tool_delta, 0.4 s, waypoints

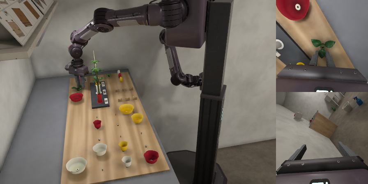R 489 719 1477, 97 18 17, -3 79 -61, 110. L -362 642 1342, 0 100 0, -88 0 47, 24. Base. Camera 1552, -2 46 89, 100 4 0

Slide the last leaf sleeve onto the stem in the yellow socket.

R500500500500500500500 L480473359500500543494 B500500500
